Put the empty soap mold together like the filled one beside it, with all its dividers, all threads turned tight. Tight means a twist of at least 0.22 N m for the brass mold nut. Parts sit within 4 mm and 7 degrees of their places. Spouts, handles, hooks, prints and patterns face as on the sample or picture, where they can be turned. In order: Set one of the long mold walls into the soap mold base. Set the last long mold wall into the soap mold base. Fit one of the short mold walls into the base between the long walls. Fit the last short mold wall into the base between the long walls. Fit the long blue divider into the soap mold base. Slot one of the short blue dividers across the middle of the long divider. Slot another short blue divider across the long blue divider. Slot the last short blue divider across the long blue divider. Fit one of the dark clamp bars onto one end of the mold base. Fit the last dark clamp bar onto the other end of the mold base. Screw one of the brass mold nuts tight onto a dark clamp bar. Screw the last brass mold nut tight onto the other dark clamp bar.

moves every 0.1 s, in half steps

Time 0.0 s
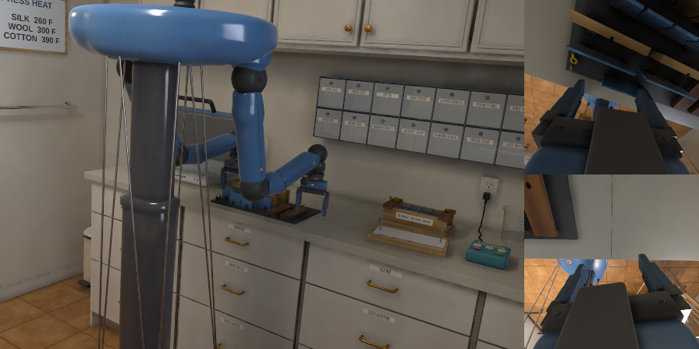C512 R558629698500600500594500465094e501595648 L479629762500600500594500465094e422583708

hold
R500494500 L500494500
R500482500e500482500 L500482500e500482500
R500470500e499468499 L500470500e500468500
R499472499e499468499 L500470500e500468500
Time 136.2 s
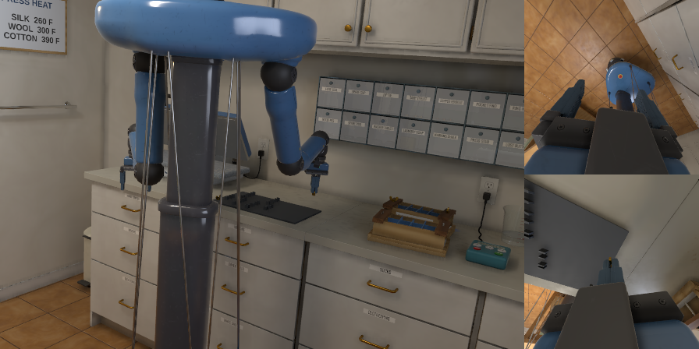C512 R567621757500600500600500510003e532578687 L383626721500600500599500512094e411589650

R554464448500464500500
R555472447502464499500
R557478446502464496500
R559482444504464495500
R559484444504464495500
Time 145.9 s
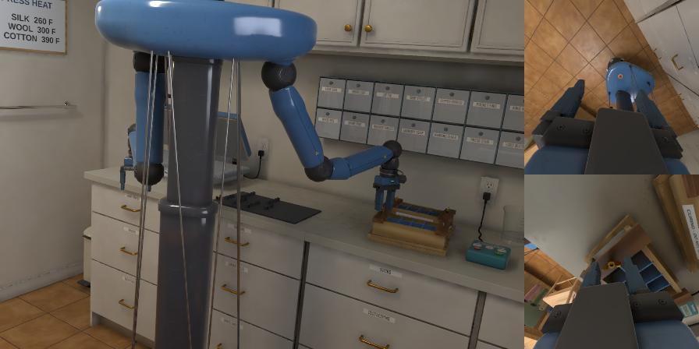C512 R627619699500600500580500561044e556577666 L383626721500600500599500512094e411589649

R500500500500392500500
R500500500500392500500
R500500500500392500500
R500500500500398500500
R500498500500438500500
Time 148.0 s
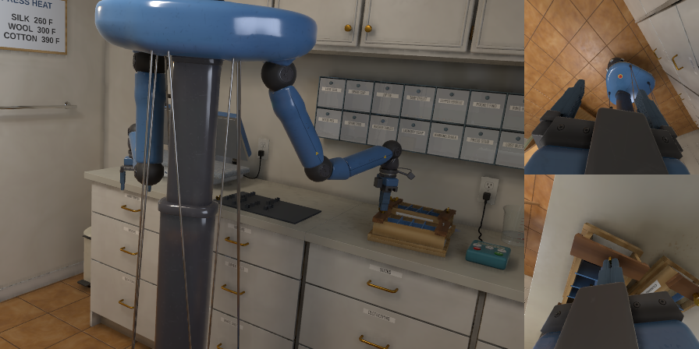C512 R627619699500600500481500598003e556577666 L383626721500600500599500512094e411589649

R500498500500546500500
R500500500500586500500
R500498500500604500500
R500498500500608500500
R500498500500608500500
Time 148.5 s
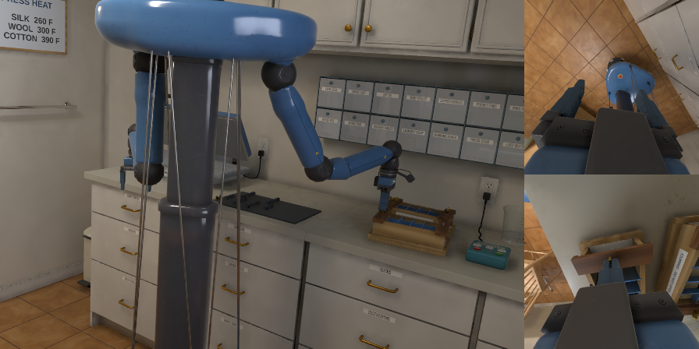C512 R627619699500600500554500584003e556577666 L383626721500600500599500512094e411589649

R500498500500608500500
R500500500500608500500
R499500498500610500500
R499498498500610500500
R499498498500608500500
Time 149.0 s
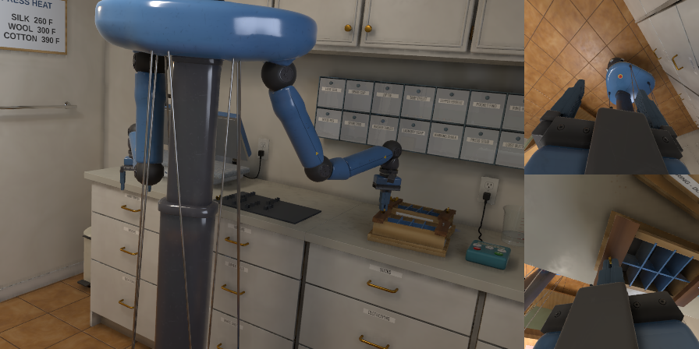C512 R627619699500600500600500507003e556577666 L383626721500600500599500512094e411589649

R499498498500608500500
R499500498500608500500
R499500498500608500500
R499500498500610500500
R499500498500610500500
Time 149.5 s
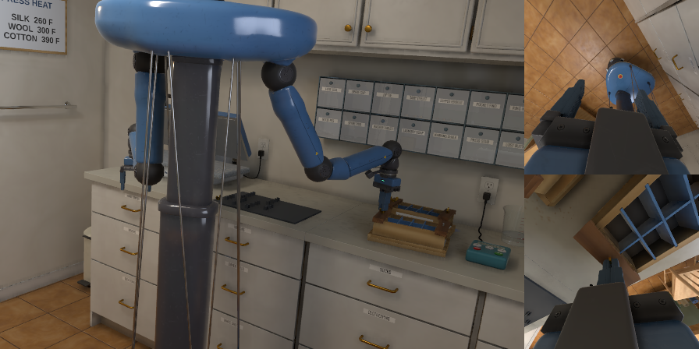C512 R627619699500600500548500412003e556577666 L383626721500600500599500512094e411589649

R499498498500608500500
R499498498500608500500
R499500498500608500500
R499500498500610500500
R499500498500610500500
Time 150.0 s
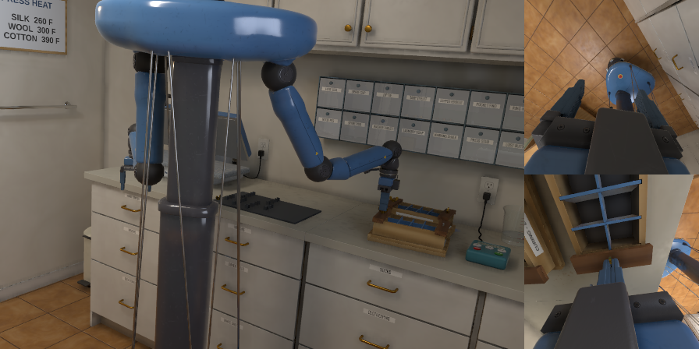C512 R627619699500600500459500409003e556577666 L383626721500600500599500512094e411589649

R500500500500608500500
R500498500500608500500
R500498500500608500500
R500500500500608500500
R500500500500608500500
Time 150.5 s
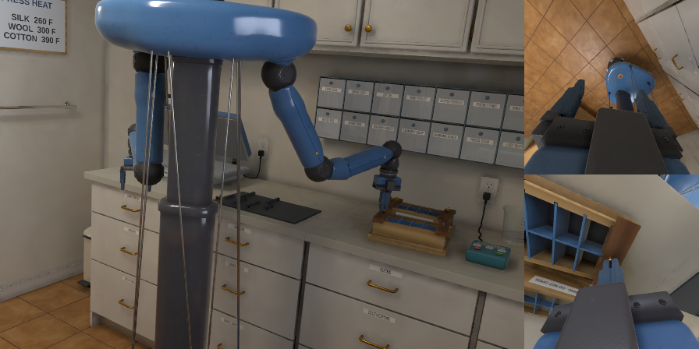C512 R627619699500600500400500499003e556577666 L383626721500600500599500512094e411589649

R500500500500610500500
R500500500500610500500
R500498500500600500500
R500498500500562500500
R500498500500522500500
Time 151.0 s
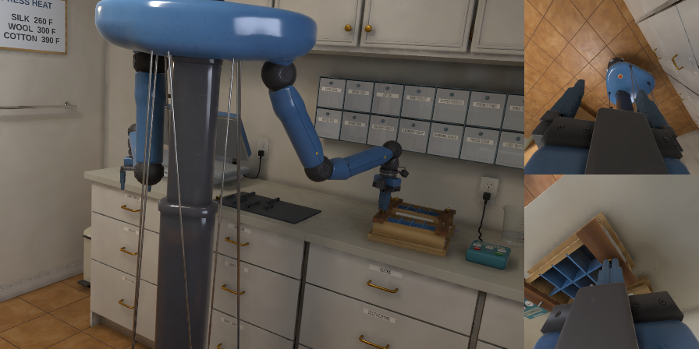C512 R627619699500600500434500575003e556577666 L383626721500600500599500512094e411589649

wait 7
R500498500500500500540
R500498500500500500540
R500498500500500500540
R500498500500500500540
R498498501500500500533
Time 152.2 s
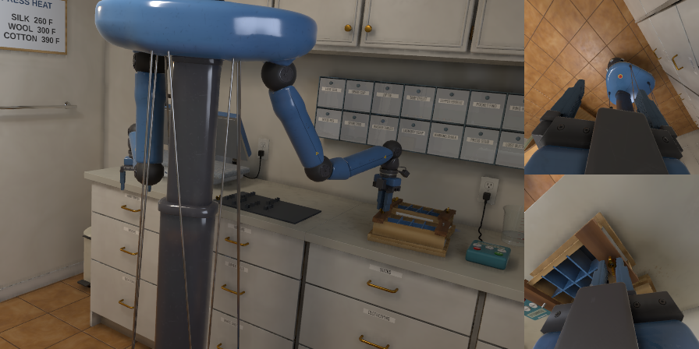C512 R627619699500600500437500578026e556577666 L383626721500600500599500512094e411589649

hold
R499500498
hold
R500500500500476500500
R500500500500432500500
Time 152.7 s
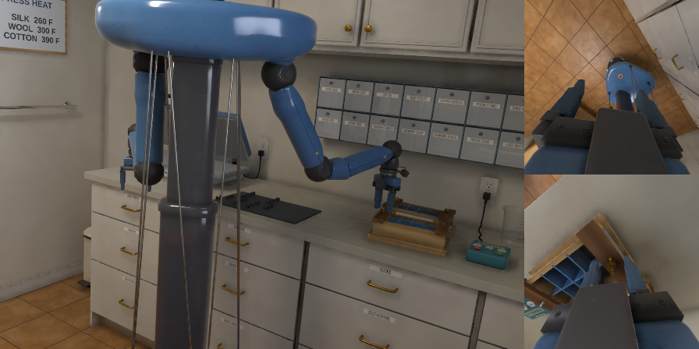C512 R627619699500600500432500573044e556577666 L383626721500600500599500512094e411589649

R500500500500402500500
R500500500500392500500
R500500500500390500500
R499498498500392500500
R499498498500392500500
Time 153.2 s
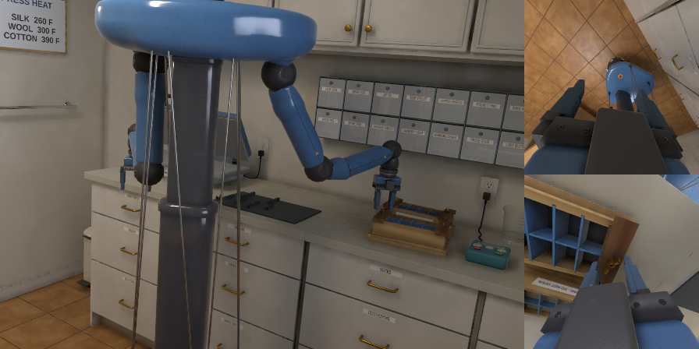C512 R626619699500600500401500483044e556577666 L383626721500600500599500512094e411589649

R500500500500392500500
R500500500500392500500
R500500500500392500500
R500500500500392500500
R500500500500392500500
